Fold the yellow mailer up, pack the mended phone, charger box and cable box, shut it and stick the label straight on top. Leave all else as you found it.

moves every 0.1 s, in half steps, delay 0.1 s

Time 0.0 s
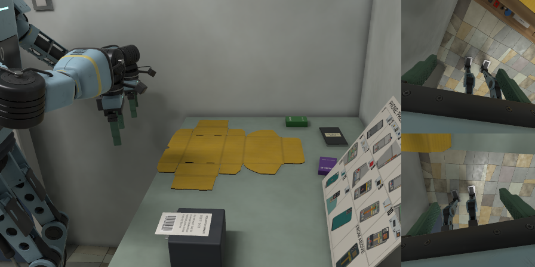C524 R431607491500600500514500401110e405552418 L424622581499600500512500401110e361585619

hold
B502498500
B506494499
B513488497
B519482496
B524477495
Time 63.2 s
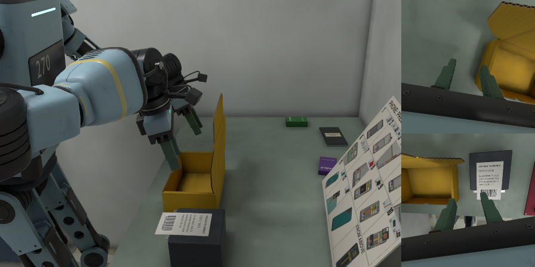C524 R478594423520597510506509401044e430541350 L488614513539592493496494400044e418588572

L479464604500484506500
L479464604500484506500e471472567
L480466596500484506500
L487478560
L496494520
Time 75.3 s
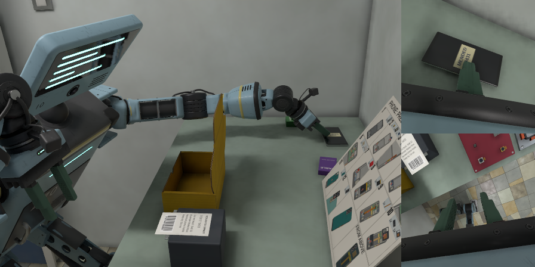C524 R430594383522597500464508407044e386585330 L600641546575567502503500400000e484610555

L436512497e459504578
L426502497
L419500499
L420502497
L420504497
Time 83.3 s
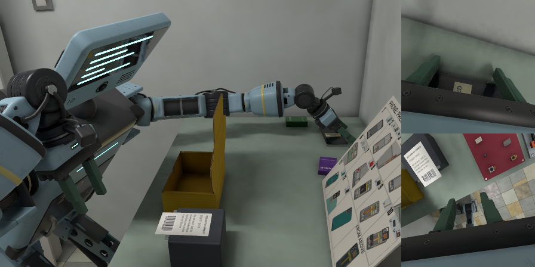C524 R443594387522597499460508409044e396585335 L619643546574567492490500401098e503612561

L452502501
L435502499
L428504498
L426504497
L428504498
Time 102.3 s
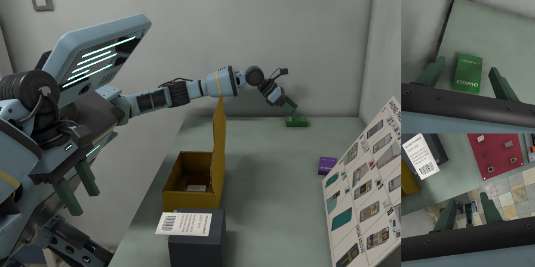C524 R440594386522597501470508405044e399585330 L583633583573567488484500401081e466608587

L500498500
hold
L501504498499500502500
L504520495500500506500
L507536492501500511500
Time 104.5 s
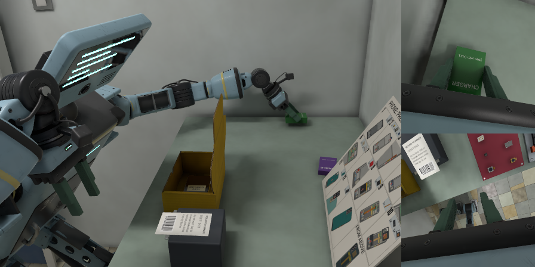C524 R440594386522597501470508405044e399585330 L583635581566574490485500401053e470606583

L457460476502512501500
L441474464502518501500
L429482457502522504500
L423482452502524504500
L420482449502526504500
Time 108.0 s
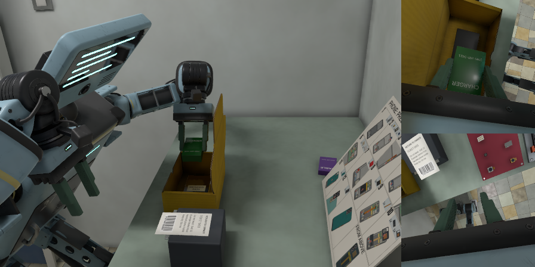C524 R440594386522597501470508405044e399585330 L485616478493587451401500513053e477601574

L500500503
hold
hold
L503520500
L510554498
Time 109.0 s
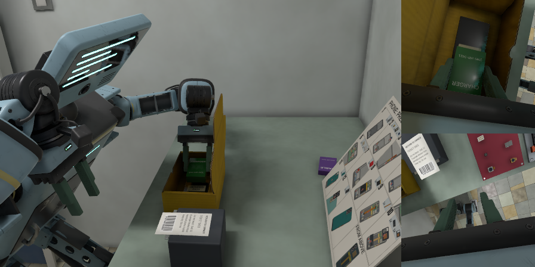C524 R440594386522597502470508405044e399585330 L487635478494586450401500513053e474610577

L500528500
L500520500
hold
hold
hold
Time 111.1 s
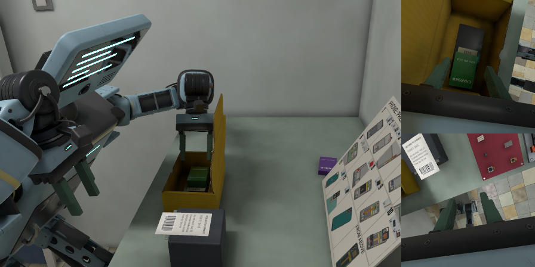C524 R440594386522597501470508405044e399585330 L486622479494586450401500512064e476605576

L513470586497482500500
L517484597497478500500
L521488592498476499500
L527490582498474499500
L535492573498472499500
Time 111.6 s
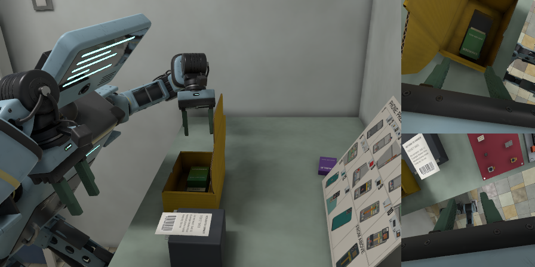C524 R440594386522597502470508405044e399585330 L490613501504586449400501494064e460601592

L546492566498470499500
L558494561498466499500
L566496552498464499500
L570496542498464499500
L570498532498462499500
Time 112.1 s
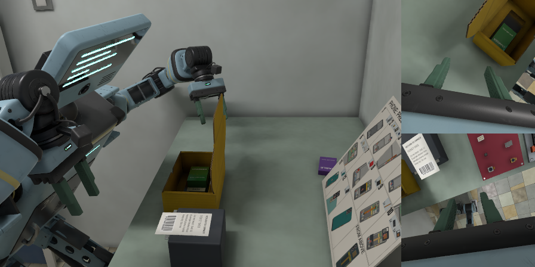C524 R440594386522597502470508405044e399585330 L503611519521585451407502464064e449600600

L570502521497462497500
L569506509497464497500
L569506499498464499500e534500479
Re496496499 L570508489498462499500
L571510479497462497500
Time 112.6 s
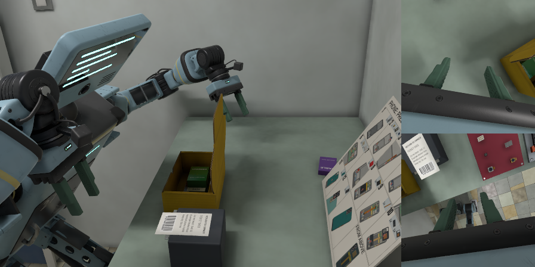C524 R440594386522597501470508405044e399586330 L523612524537583459425501434064e454601596

L573512471497464497500
L577512466498466499500
L580510463500470497500
L578506459500476497500
L578502456498482499500
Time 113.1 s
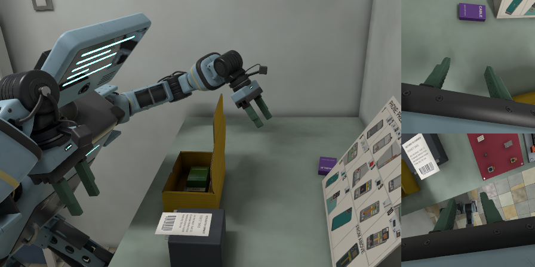C524 R440594386522597501470508405044e399585330 L544614516550582472451501413064e469602584

L580500453498486499500
L586498450500488497500
L588498447500490497500
L584504449500492497500
L573514455500492497500
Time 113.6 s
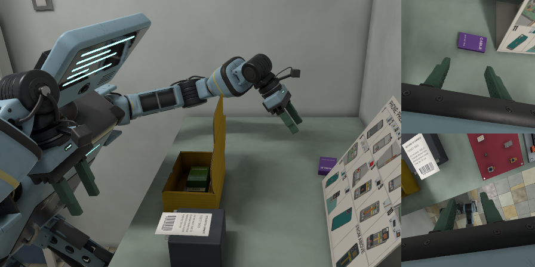C524 R440594386522597501470508405044e399585330 L569615502554581479464500407064e486600557

L561532466500494497500e520500438
L548556475e513510458
L539570483
L532578488
L523564491
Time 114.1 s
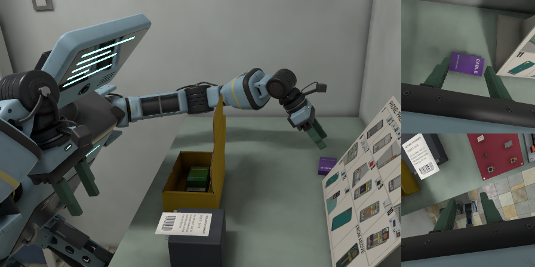C524 R440594386522597501470508405044e399585330 L583626495555581481467500405064e489602546

L510532495
L501506498
hold
hold
L501502498500498500540
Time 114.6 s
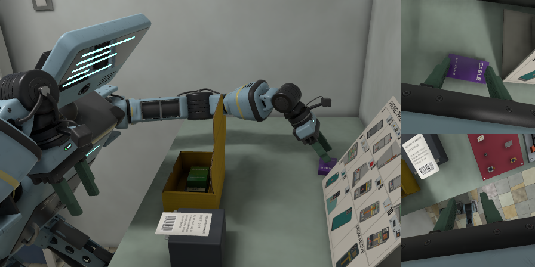C524 R440594386522597501470508405044e399585330 L585635494556581481467500406064e490606543

L501502496500500500540
L501504496500500500540
L503508497500500500530
L504518495
L505530497
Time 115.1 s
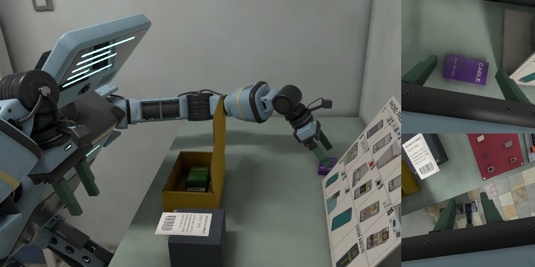C524 R440594386522597501470508405044e399585330 L586637493556581481468500405110e490606542

L506536500
L506536500
L503522497
L501506498
hold
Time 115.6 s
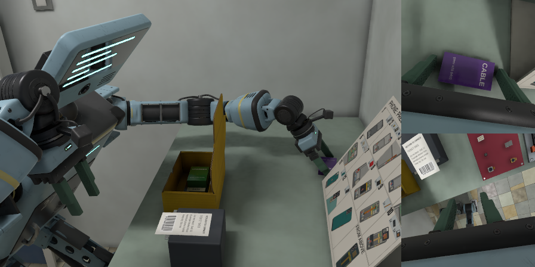C524 R440594386522597501470508405044e399585330 L587644493556581481467500405110e490610541

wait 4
L502500501
hold
hold
L500500500
L500500500500500500460
L500500500500500500460
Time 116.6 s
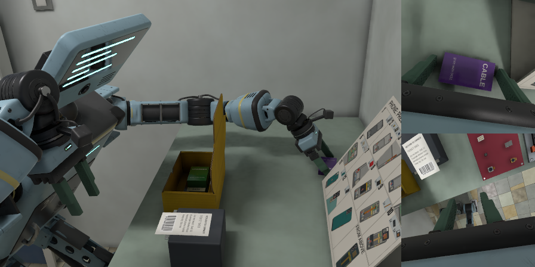C524 R440594386522597501470508405044e399585330 L587644493556581481468500405110e490610541

L500500500500500500460
L500500500500500500460
L500496500500500500490
L496472502500500500490
L492444503500500500490
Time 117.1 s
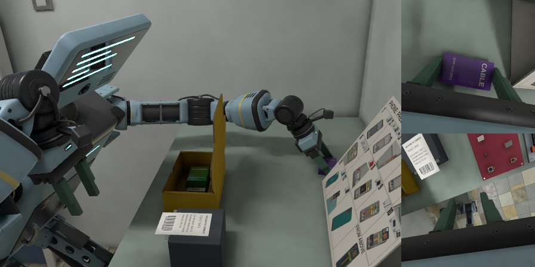C524 R440594386522597501470508405044e399585330 L587644493556581481468500405087e490610541

L481434510500502500500
L467442516500504500500e492478543
L447454531499506502500e482486572
L426466542499508502500e474494591
L417470550500510500500e464502596
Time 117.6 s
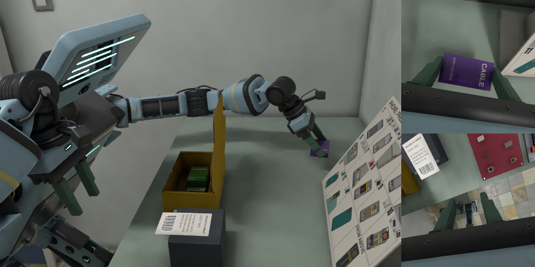C524 R440594386522597502470508405044e399585330 L580629497555581480465500406087e488605551

L414470550500512503500e459498589
L416472548500512503500
L417472547499512502500
L418474545499514502500
L419478541500518503500
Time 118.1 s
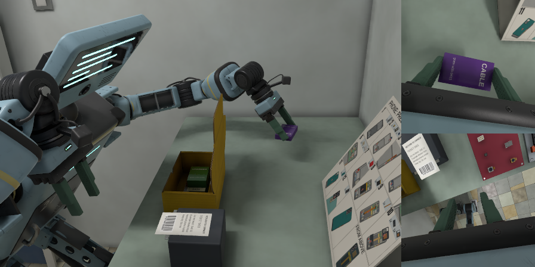C524 R440594386522597502470508405044e399585330 L554619512553580473455500411087e473604579

L419480538502524501500
L419480535500528500500
L417482534499534502500
L417482531500538503500
L421484524502538501500
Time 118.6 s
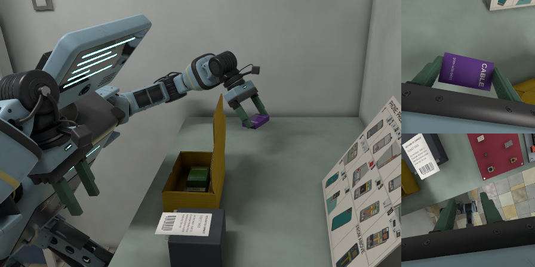C524 R440594386522597502470508405044e399585330 L532614522544581461433500425087e457602594

L423488515500538500500
L424490505499538502500
L423492497499538502500
L424494484500538500500
L423496473500538500500
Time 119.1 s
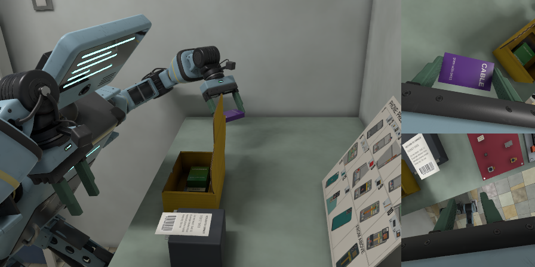C524 R440594386522597502470508405044e399585330 L512611524530581449413500450087e447601601

L424498463499538502500
L424500453499536502500
L431502445500534500500e517498493
L439504436502532501500e532500485
L454508428499526502500e549502471
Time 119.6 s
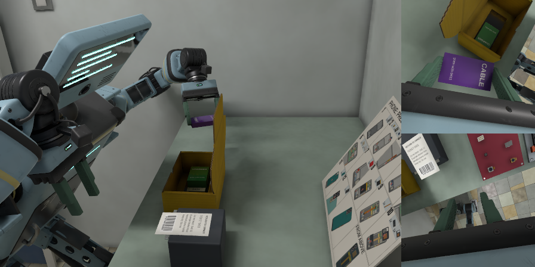C524 R440594386522597501470508405044e399585330 L490610511509581442401501485087e448600600

L465510422499520502500
L474510411500516500500
L480512404500514500500
L484514399500514500500e580506426
L486514398500514500500
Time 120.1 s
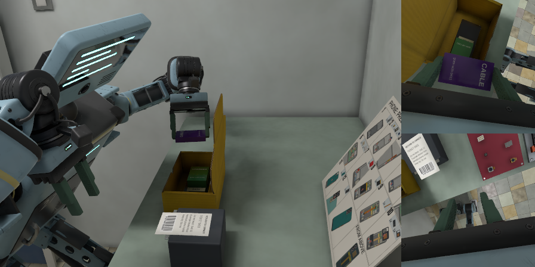C524 R440594386522597501470508405044e399585330 L482613490499581441400500502087e464602589

L487514399498512499500
L492516400498510499500
L507522403500506500500
L522524411
L517516446
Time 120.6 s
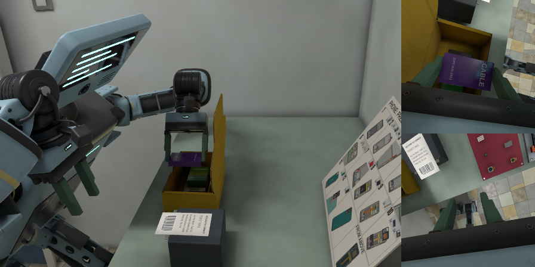C524 R440594386522597501470508405044e399585330 L481619459492581442401500513087e485605560

L506506484498500499500
hold
hold
L508528499e496508507
L511558499e494522510
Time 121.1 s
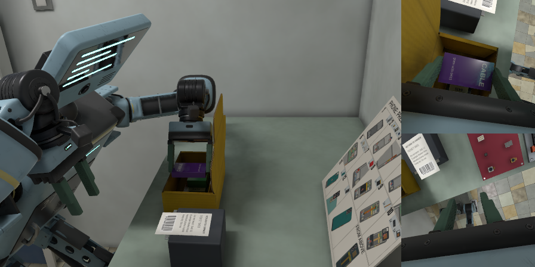C524 R440594386522597501470508405044e399585330 L483621455493581442401500513087e485606558

L508566499e493532515
L504560501
L502548501
L499536502
L499528502
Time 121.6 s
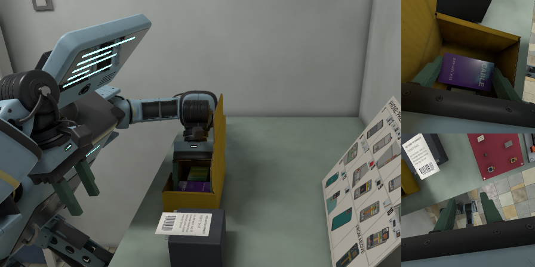C524 R440594386522597501470508405044e399585330 L485635455492581442401500513087e484613561

L500524500
L500514500
hold
hold
L500500500500500500500
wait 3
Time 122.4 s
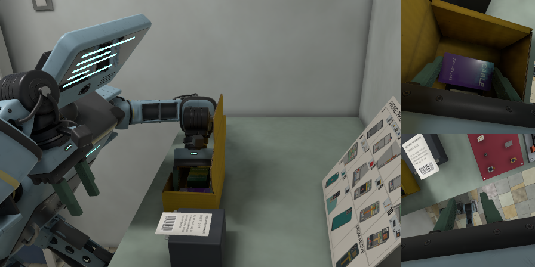C524 R440594386522597501470508405044e399585330 L484640455493581442401500513087e483615561

L500500500500500500510
L500500500500500500509
hold
hold
L500492500
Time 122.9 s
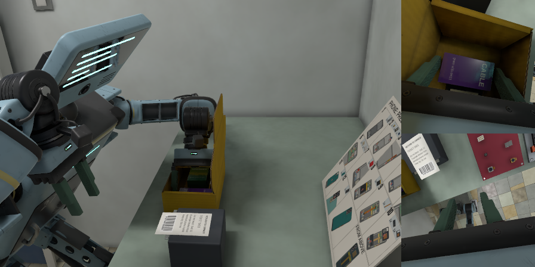C524 R440594386522597501470508405044e399585330 L484640455493582443401500513096e483615561

L500472500497500500500
L498448499
L497422500
L495412506502498501500
L493422518505492504500
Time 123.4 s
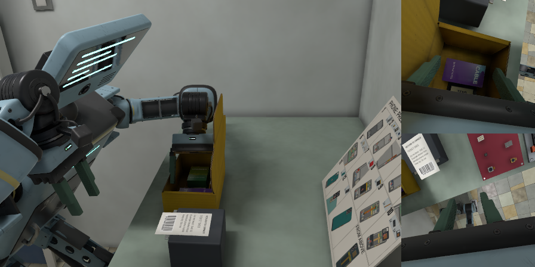C524 R440594386522597501470508405044e399585330 L484626455493581442401500513096e484610560

L492438533509484505500e497452513
L492454552512476505500
L490464563515472507500
L490470566516470509500
L490472566516470509500
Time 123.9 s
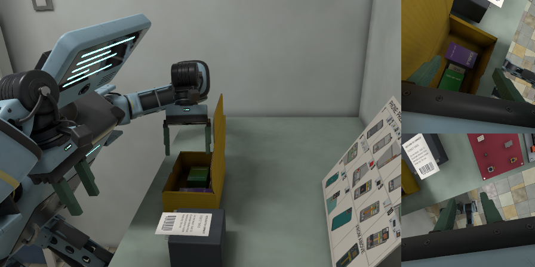C524 R440594386522597502470508405044e399585330 L482612468499586449400495492096e483599564

L490472566516470509500
L490470566516468509500
L492470567516468509500
L491472569516470509500
L489472567516470509500e474472527
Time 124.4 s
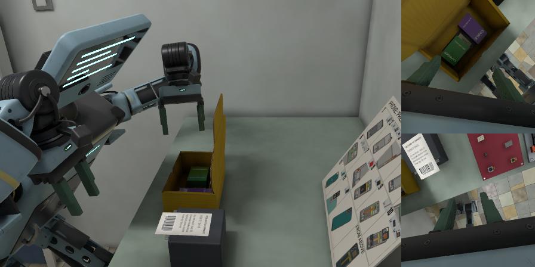C524 R440594386522597502470508405044e399585330 L479603488506594465409490459096e475590574

L489470567516470509500
L489470567515470507500
L491476556513474506500
L496488529
hold
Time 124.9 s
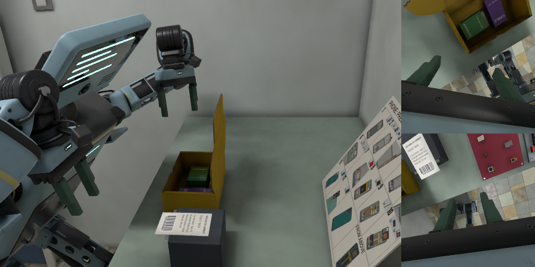C524 R440594386522597502470508405044e399585330 L476596503507597478422491438096e470585580

L500500500502500501500
hold
hold
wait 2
L500502497
hold
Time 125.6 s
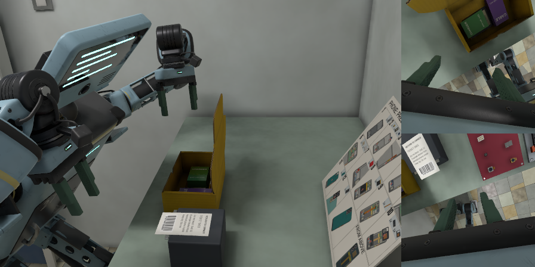C524 R440594386522597501470508405044e399585330 L476596503506597478422491438096e470585580

hold
hold
B498499503
B491496515
B481492532
B473488548
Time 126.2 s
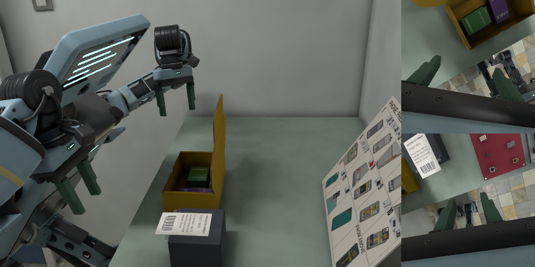C524 R441594389522598503474508404044e401585331 L471597508507597479425491434096e461585584

B468485556
B468485557
B472487549
L503500500 B480491535
B490495517
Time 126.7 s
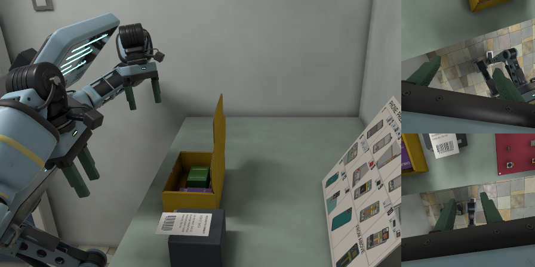C524 R438594401521597506492508401044e410585336 L446596523511597480438491422096e426585596

hold
hold
hold
hold
hold
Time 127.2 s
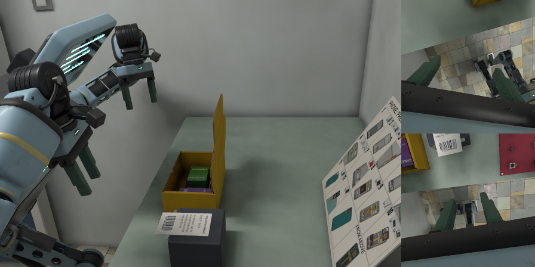C524 R438594402521597507494508401044e411585337 L444596524511597480440491421096e420585597

hold
hold
R500502500 L500502500
Re494494498 Le496496502
Re491490495 Le493492505
R500500500e490488494 Le490488505
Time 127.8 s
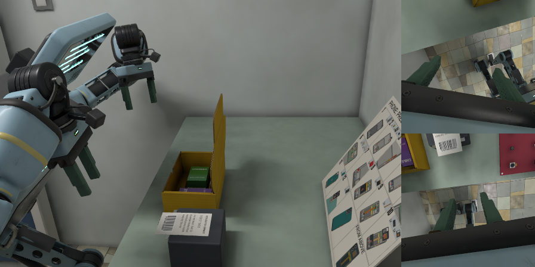C524 R438594402521597507494508401044e410584337 L444596524511597480440491421096e419584598

Re487486494 Le488484508
Re485486493 Le488482508
Re484482491 Le485478508
Re484482491 L500504500e484480510
Re482480493 Le485478508
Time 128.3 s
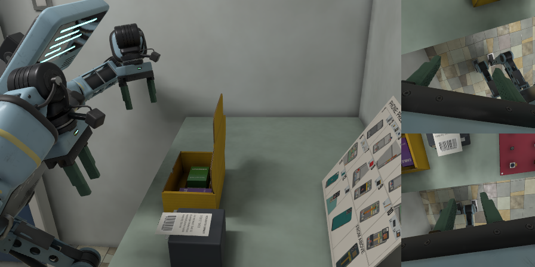C524 R438594402521597507494508401044e406579335 L444597524511597480440491421096e416579600

Re484480494 Le486476507
Re485480493 L500500500e486478507
Re487482494 Le489480506
Re487480494 Le489478506
Re485478495 L500498500e488476505
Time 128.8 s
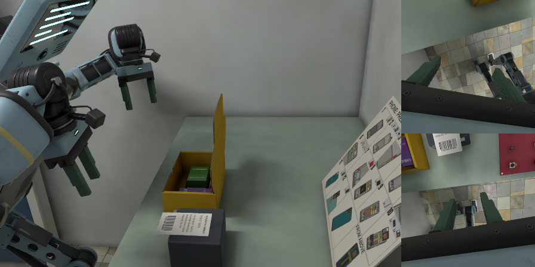C524 R438594402521597507494508401044e402574333 L444597524511597480440491421096e412573602

R500500500e490482496 Le492480503
Re494488498 Le495488503
Re494490498 L500498500e496490502
R501498498
hold
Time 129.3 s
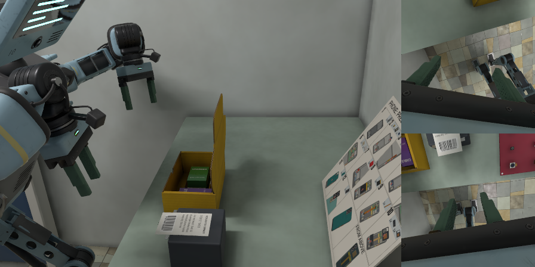C524 R438594402521598507494508401044e400571332 L444596524511597480440491421096e410569602

R500498500
hold
hold
R516498509498486499490 L518498494500510500460
R530498518498472499500 L533496489500520497460
R537498522498466499500 L540496487500524497460
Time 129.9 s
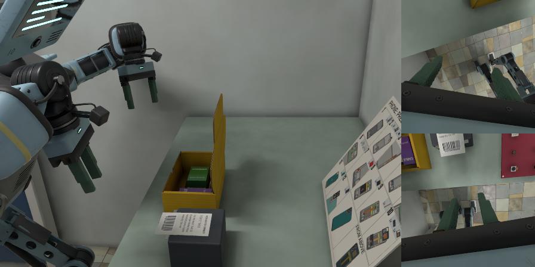C524 R441594404521597509504508400034e403571334 L448596523510597479434491426076e413570601

R535496520500466497500 L540494487500524497460
R535496520500466497500 L537494487500522497472
R535496520500468497500 L537496487500522497500
R535498520500468497500 L540496487500524497500
R534498519498466496500 L539496489501524496500
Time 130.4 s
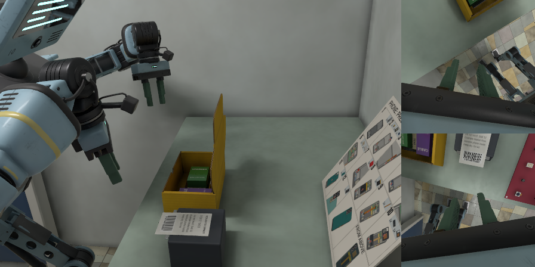C524 R450593409519597514533507406034e409572338 L458595520508597477420492441034e419570596

R534496519497466497500 L537494487501522496500
R534496519498468499500 L537494487500522497500
R535498520500468497500 L539496486500524497500e522494477
R535498520500466497500 L537496487500524497500
R534496519500466497500 L537496487500522497500
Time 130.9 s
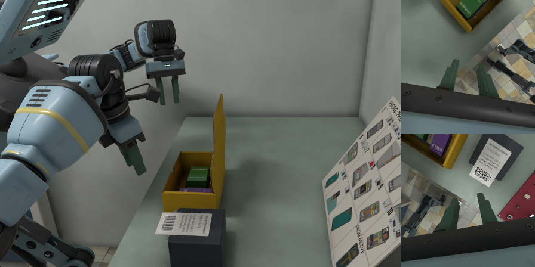C524 R461592415515597519564505424034e418573345 L469593516504597476407495463034e427570589

R534498519498468499500 L537498487500522497500
R534496519498468496500 L539494489501524496500
R534496519498466496500 L539494489501524496500
R534496519500466497500 L537494487500522497500
R534498519500468497500 L537496487500522497500
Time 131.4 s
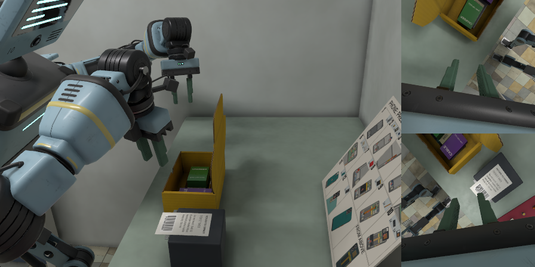C524 R470591421510597523585503448034e425574353 L480592513501597475401497484034e434570581

R535498520498466499500 L540496487500524497500
R535496520497466497500 L542496486501524496500
R541498520498466496500e522486532 L547496485501524496500
R547500519500468497500e522480535 L551498484500522497500e524486454
R551504515500474497500e521478537 L553502482500518497500
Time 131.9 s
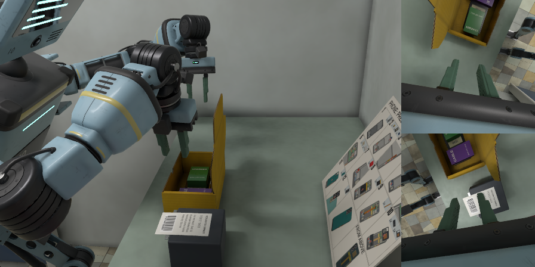C524 R481591426504597524598501478034e432571362 L492592509497597476400499507034e441568570

R555506513500482497500e518478534 L554504481500512497500
R566512510 L565512477501506498500
R574516506500498500500 L570516474
R550508504 L547506483
hold
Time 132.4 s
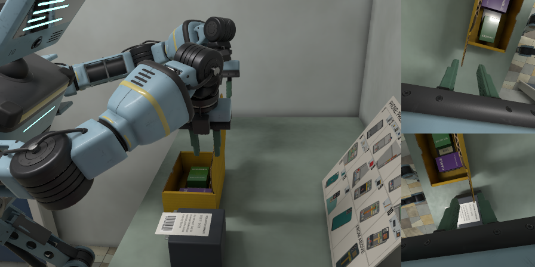C524 R497594429502597524599501487034e437568373 L507594503496597476401499514034e446566556

hold
hold
hold
hold
R502498501 L501500498
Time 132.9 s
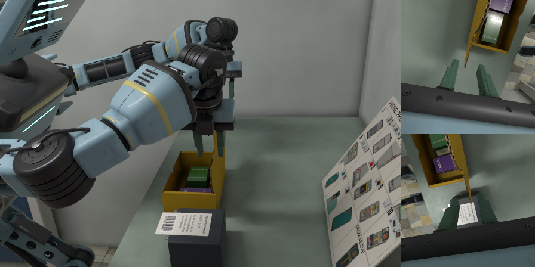C524 R497594429503597524599500487034e437568374 L508594503496597476401500513034e447566554

L503500500
hold
hold
hold
R500520506 L498522493
R502542510 L498544487
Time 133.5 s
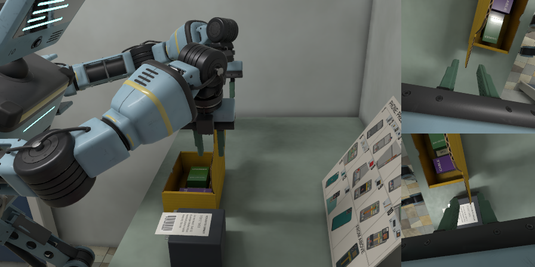C524 R498594429503597524599500487034e437569374 L508595503497597476401500513034e447567554

R504552511 L499552489e499524507
R502548513 L501546490e500516506
R501530508 L500528494
L498512499
hold
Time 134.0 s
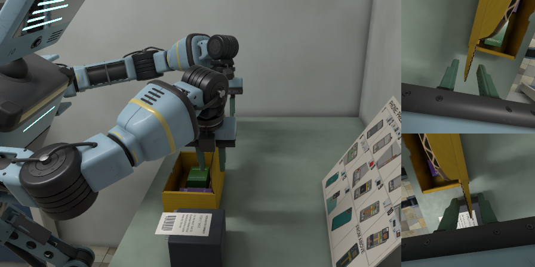C524 R498605432503597524599501487034e438574374 L508606500496597476401500513034e447571555

hold
hold
L500500500
hold
L499498502
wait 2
